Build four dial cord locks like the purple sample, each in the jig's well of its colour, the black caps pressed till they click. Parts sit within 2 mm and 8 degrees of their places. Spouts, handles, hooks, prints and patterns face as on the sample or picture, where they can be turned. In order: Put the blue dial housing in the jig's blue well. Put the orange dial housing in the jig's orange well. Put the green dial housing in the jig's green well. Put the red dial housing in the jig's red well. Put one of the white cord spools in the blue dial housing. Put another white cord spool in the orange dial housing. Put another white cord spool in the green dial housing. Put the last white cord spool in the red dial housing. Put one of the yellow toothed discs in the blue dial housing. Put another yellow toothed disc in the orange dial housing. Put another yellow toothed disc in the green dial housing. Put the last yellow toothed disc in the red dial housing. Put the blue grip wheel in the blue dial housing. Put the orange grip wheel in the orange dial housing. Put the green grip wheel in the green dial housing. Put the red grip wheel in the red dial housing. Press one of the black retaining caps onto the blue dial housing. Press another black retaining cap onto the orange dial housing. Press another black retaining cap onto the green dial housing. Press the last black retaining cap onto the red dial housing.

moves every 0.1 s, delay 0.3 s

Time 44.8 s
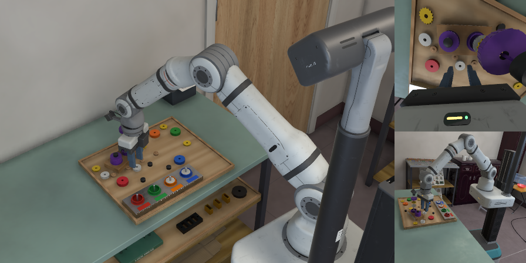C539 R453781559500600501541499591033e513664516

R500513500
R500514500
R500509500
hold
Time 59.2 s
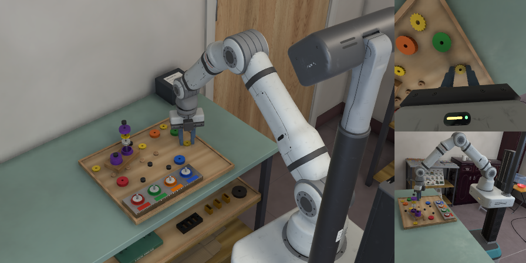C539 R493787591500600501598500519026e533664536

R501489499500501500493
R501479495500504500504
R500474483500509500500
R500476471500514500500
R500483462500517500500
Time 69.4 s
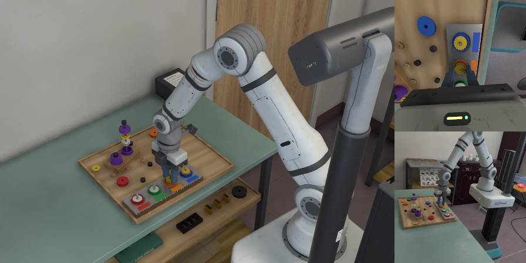C539 R481780540499600500571501430027e527647508

hold
hold
hold
R500496500
R498487500
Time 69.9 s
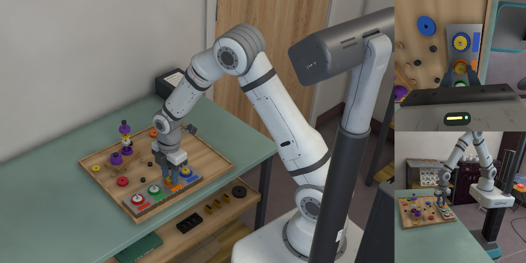C539 R481780540499600500571501430037e527647508

R492479502
R477477507
R462480511500500500503
R454489513
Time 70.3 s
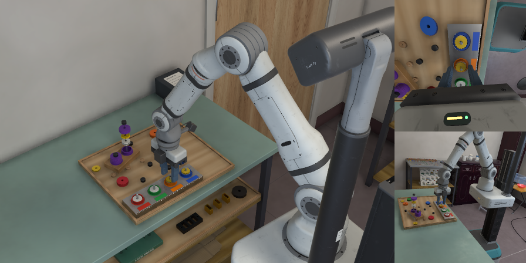C539 R479775540499600500571501430037e528645506

R452495514
R452499515
R452500514
R452500514
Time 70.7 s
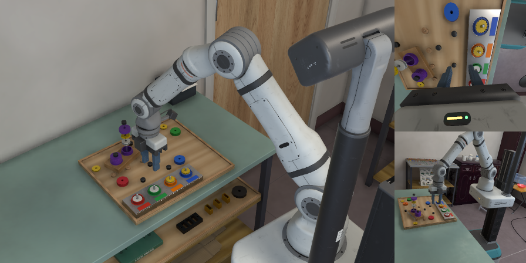C539 R461770546500600500571500430040e521650507

R452500514
R452503514
R453508514
R458516513
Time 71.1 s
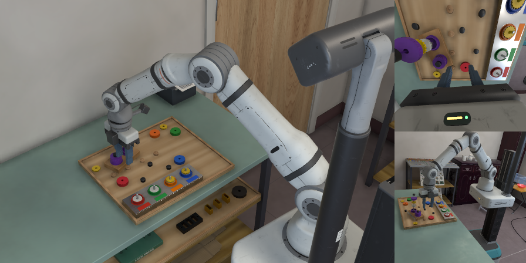C539 R440769552500600500571500430040e510664511

R466523510
R479524506
R491519503
R498510501
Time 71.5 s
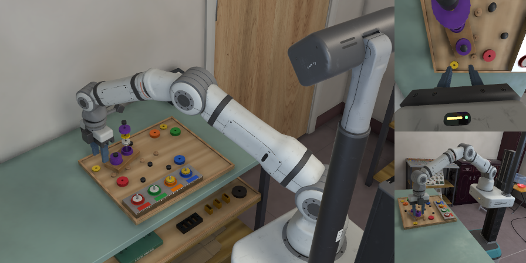C539 R422776557500600500571500430040e499685515

hold
hold
hold
R500506500
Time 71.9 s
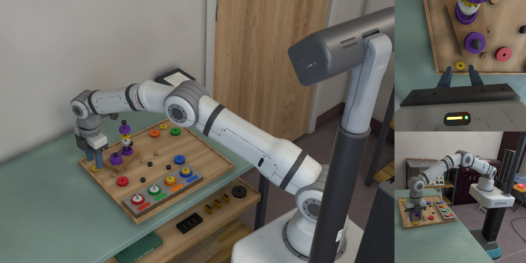C539 R420782557499600500571500430040e497690515

R501513500
R501513500
R501508500
R500504500
hold
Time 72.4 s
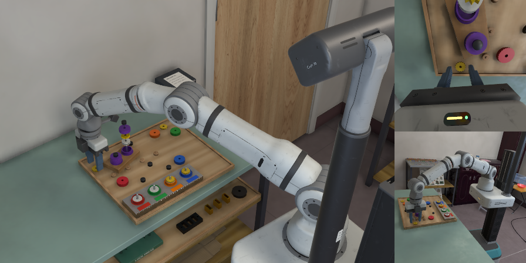C539 R420785557499600500571501430040e496692516

hold
R500499500501500500480
hold
R500500499500500500500
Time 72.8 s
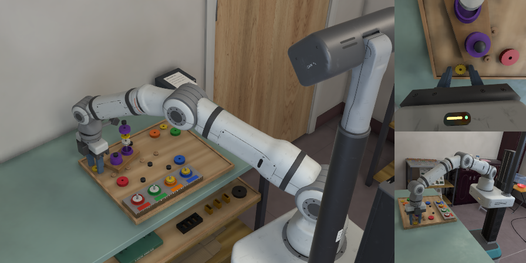C539 R420787558499600500571501430040e496693516

hold
hold
hold
R501498500500500500493
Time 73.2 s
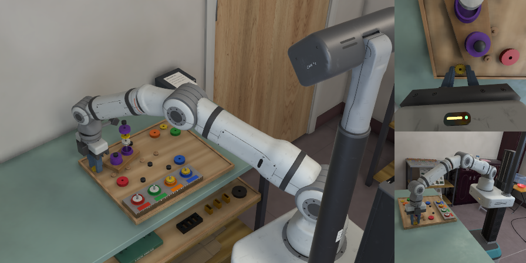C539 R420787557499600501571501430026e496693516

R502488499500498500504
R505477498500496500500
R516472491500490500500
R529475483500485500500
R538482478500483500500
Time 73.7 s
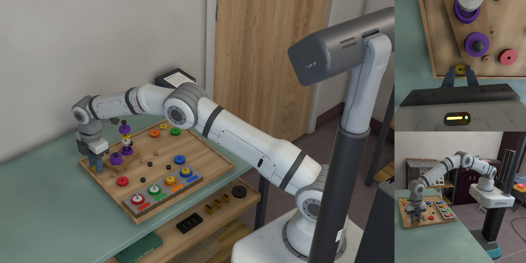C539 R420783557499600501573501431026e497688515

R541491476500482499500
R542498476500482499500
R542499476499482499500
R543499476499482499500
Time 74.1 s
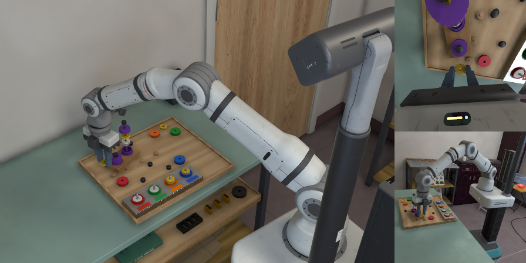C539 R433774550499600501586502449026e506667510

R542500477500482500500
R542500476500482500500
R541500477500483499500
R533500481500486499500
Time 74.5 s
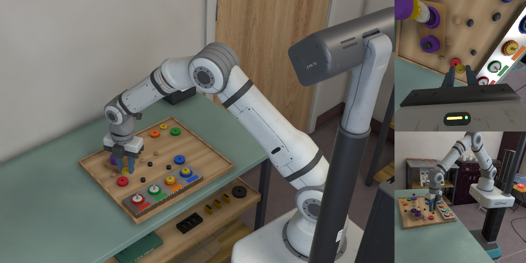C539 R452774540499600501597501475026e516654505

R523500487500490499500
R512500493500495499500
hold
hold
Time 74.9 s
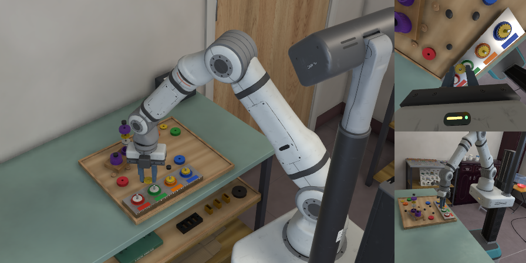C539 R467774531499600501600501498026e523646500

hold
hold
hold
R500501500
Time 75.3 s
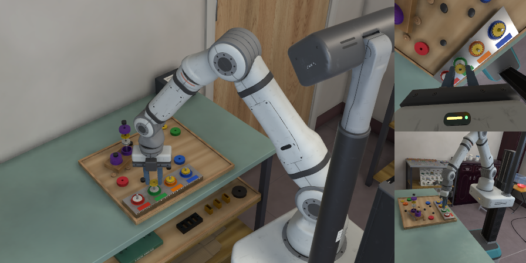C539 R469774530500600501600500501026e524645500

R500503499
R500504499
R500505500
R500508500
R500511500
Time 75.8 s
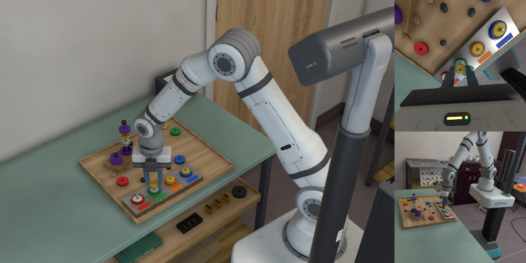C539 R469775529500600501600500501026e523646500

R500510500
R500506500
hold
R500501500
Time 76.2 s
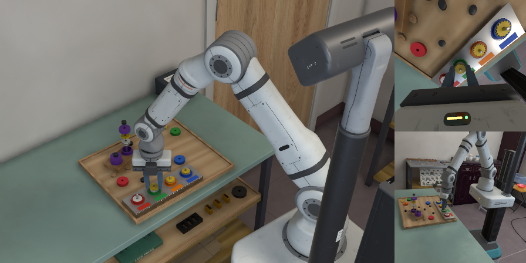C539 R469780529500600501600500501026e521648501

hold
hold
R501499500500500500510
hold
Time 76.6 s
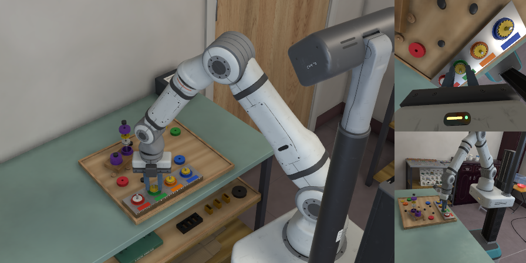C539 R469780530500600501600500501026e520648502

R500500500
hold
R500499501
R500493506500499500500
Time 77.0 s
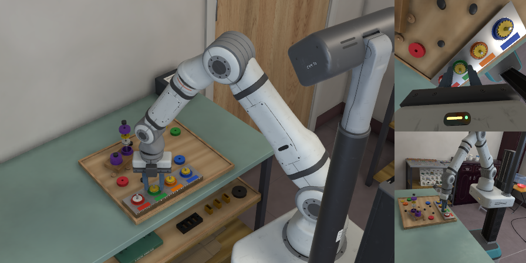C539 R469780530500600501600500501036e521648502

R500487514499498500500
R501489529499496500500
R501494544500494500500
R501498550500493500500
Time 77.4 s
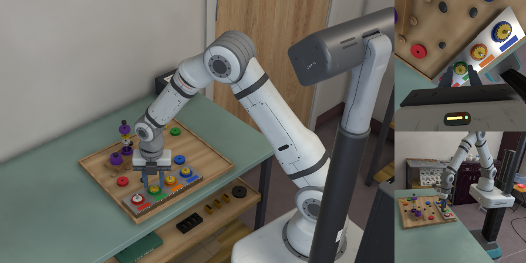C539 R469777533500600500600500502036e522648503

R501500551500492500500
R502500551501492500500
R502500551501493500500
R501500550500493500500
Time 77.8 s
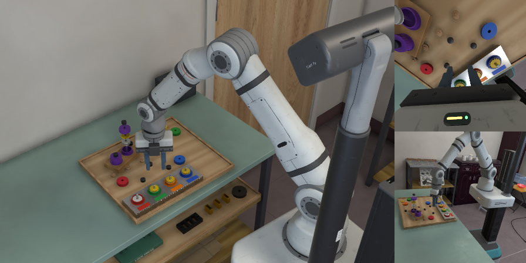C539 R470776553500600500599500513036e523652513

R501500550500492500500
R501500551501492500500
R501500551501493500500
R501500551500493500500
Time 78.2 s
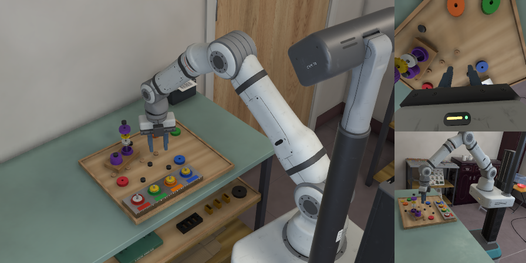C539 R470776575500600500597500524036e524660524

R501501551500493500500
R501504550501492501500
R501507546501493501500
R501511533500495500500
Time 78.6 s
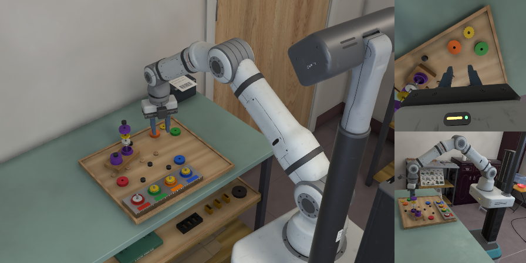C539 R471776598500600500594500535036e524673536

R501513520500496500500
R500508509
R500502502
R500500500501500500500
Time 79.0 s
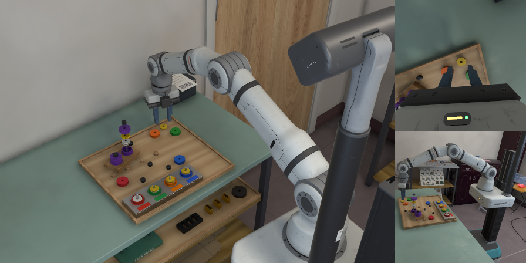C539 R471781613500600500590501543036e524687544

hold
R500501500
R500506499
R500512499
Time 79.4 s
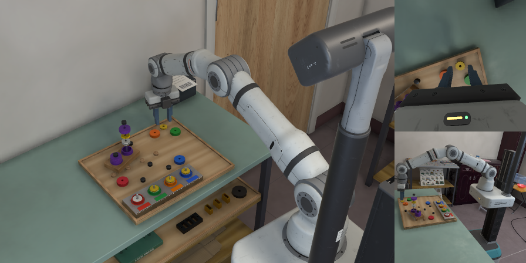C539 R471781614500600500590500543036e523688545

R500513500
R500509500
hold
hold
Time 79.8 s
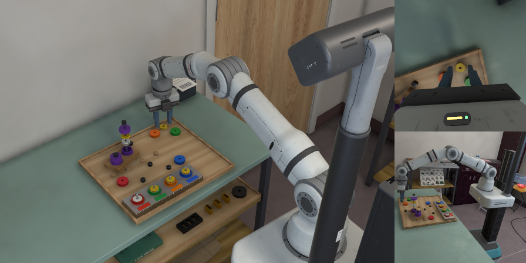C539 R471786614500600500590500543036e523690545

R500500500500500500484
hold
hold
hold
hold
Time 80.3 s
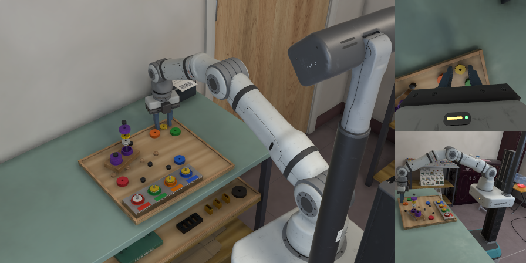C539 R471787614500600500590500543035e523691545

hold
R501498499500500500492
R500488498
R500476495500499500500
R498469482500498500500
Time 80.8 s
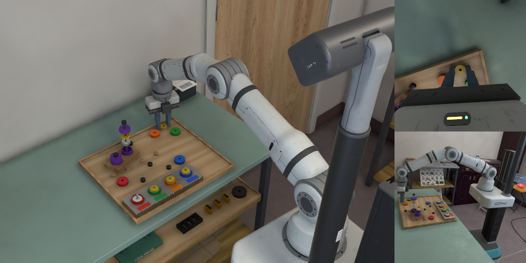C539 R471787614500600500590500543027e523690545

R495470467500496500500
R493478456500496500500
R493489450500496499500
R493496448500496499500
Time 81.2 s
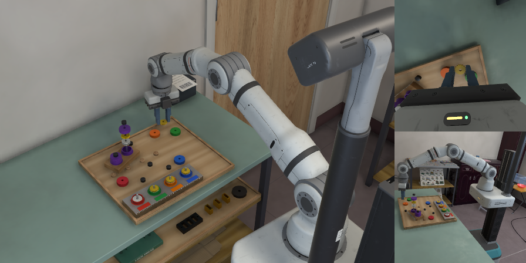C539 R470777608499600501589500545027e524678539

R492499447499496500500
R493499448499496500500
R493500448500496500500
R492500447500496500500
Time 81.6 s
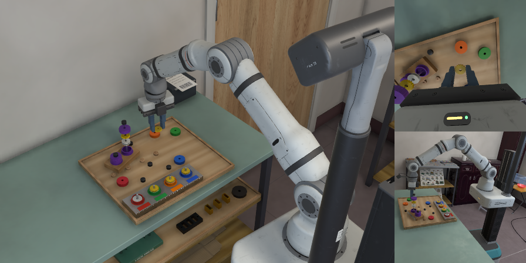C539 R467772587500600501586499551027e523664527

R492500447499496500500
R493499448499496500500
R493499449500496500500
R492500448500496500500
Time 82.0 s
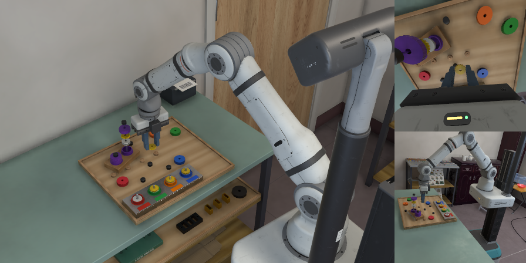C539 R464772563500600501583500556027e521655515

R492501448499496500500
R492501449499496500500
R493501451500497500500
R495503461500497500500
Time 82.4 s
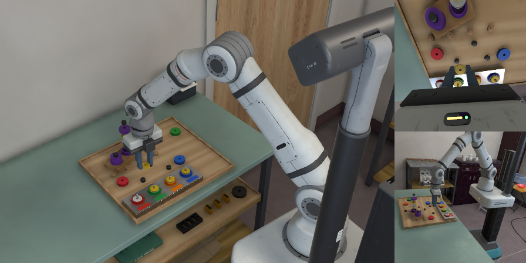C539 R460772541499600501579500561027e520650504

R497505474
R498504488499499500500
hold
R500500500
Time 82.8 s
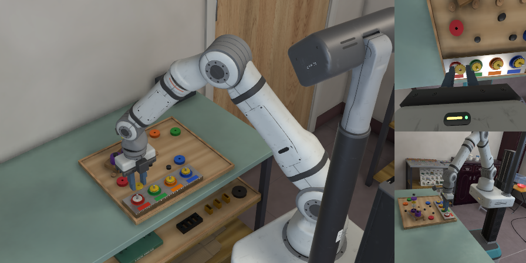C539 R458773521500600501576499565027e518648495

R500500500
hold
R500502500
R500504501
R500505501
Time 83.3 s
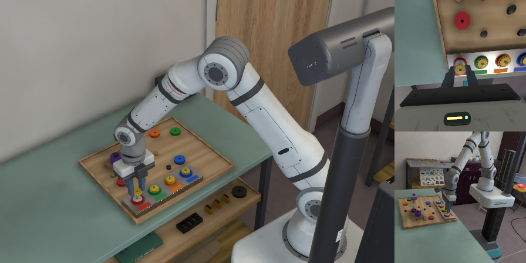C539 R457774520500600501576500565027e518648495

R500505500
R500507500
R500510500
R500509500
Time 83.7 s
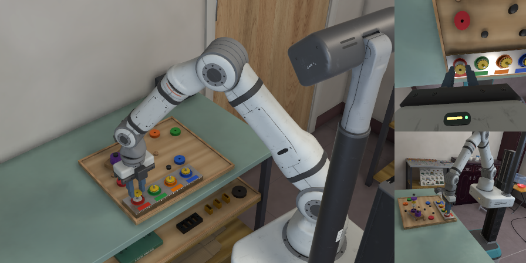C539 R457776520500600500576500565027e516649496

R500506500
R500503500
hold
hold
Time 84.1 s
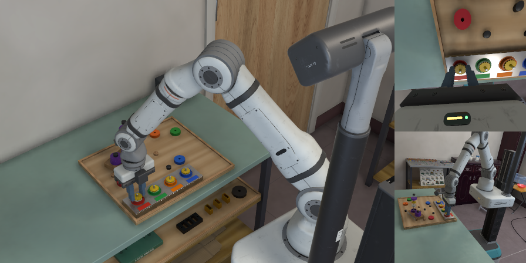C539 R457780520500600500576500565027e515651496

hold
R500499499500500500511
hold
R500500500
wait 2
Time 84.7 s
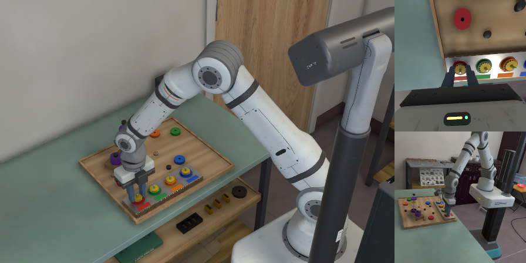C539 R457780520500600500576500565027e514651496

hold
R501494501
R503485504
R509480514500500500511
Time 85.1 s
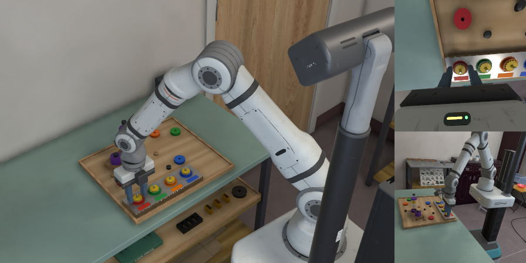C539 R457780520500600500576500565038e514651496

R518483528
R524489538
R526495542
R526498542
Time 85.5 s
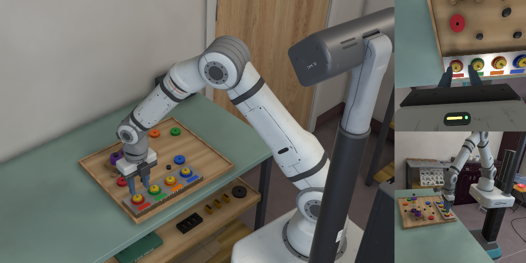C539 R461773526499600501576500565045e520647498

R526499543
R526500543
R526502543
R526505542
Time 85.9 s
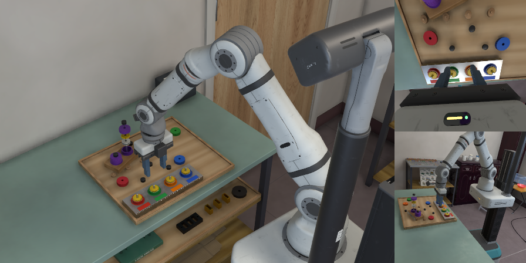C539 R473772545500600500576500565049e526647507

R525509540
R520514531
R511518519
R505515508
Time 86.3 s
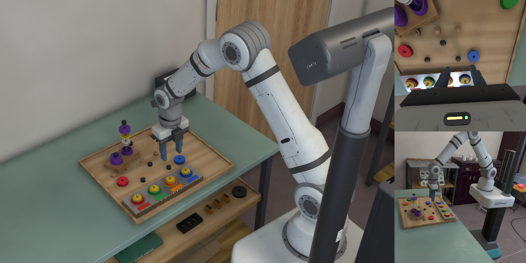C539 R484774564500600500576500565049e531649517

hold
hold
hold
R499500500
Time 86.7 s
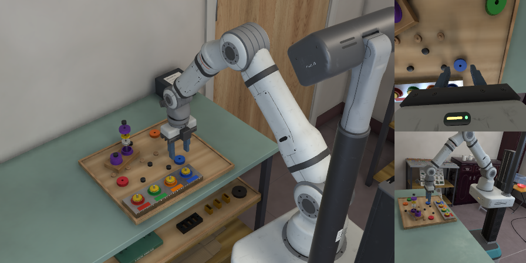C539 R487780569500600500576500565049e531653522

R500505500
R500513500
R500516500
R500512500
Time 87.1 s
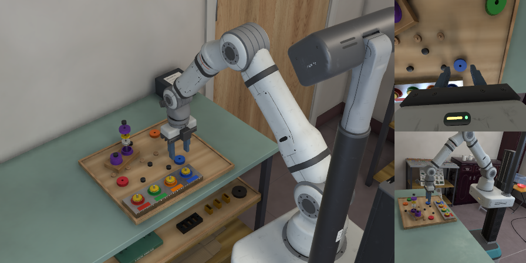C539 R487781569500600501576500565049e530653522

R500507500
hold
R500500500
R500499500500500500481
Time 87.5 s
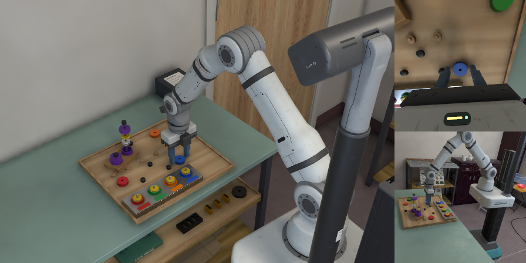C539 R487786569500600501576500565049e529656525

hold
R500500500
hold
hold
hold
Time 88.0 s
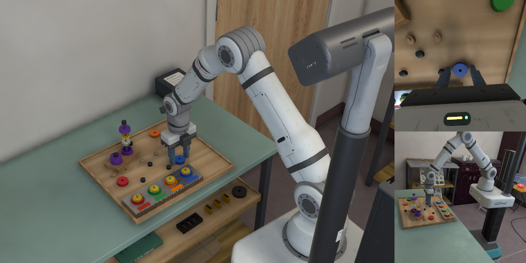C539 R487786569500600501576500565038e528656525

R500498500
R500489499500500501495
R501478497
R504469489500500500500
R507467479
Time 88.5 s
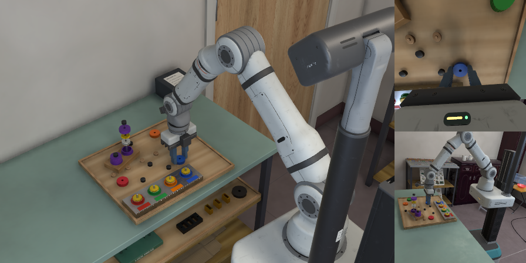C539 R487786569500600500576500565034e529655524

R510477467
R512491461
R510502467
R507506478
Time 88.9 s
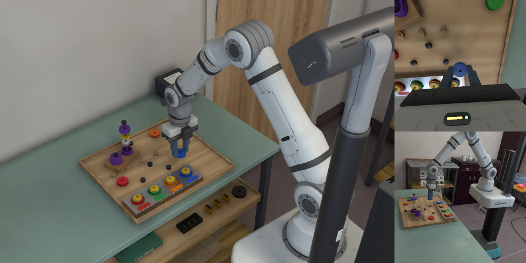C539 R489773562499600501576500565034e535645515

R503505489
hold
hold
hold
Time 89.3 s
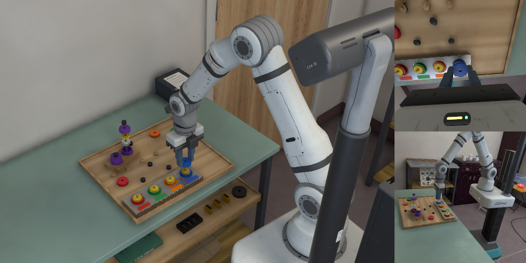C539 R493774550499600501576500565034e536642510

R500501501
R500503501
R500505500
R500505500
R500507500
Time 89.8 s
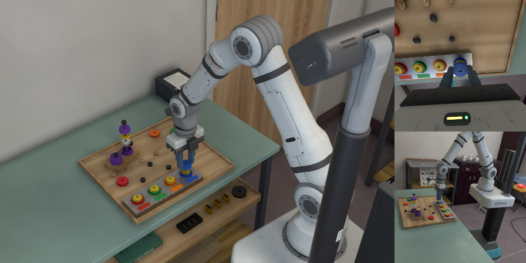C539 R493774550499600501576500565034e536642510

R500510500
R500509500
R500506500
R500503500
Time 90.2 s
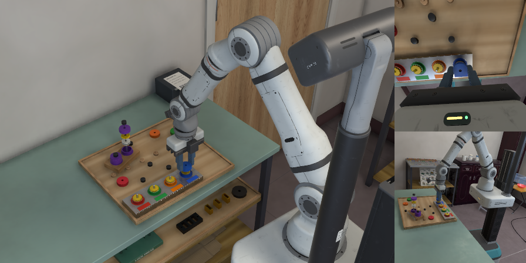C539 R493777550499600500576500565034e534644512

R500501500
hold
hold
R500500500500500500513
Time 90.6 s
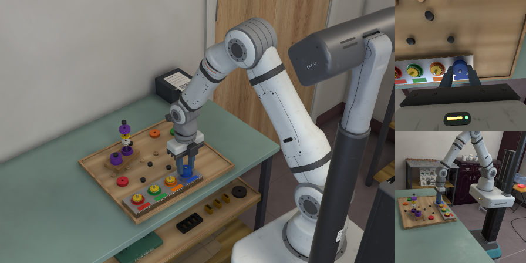C539 R493779550499600501576500565034e533645513

hold
hold
hold
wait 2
R500493501
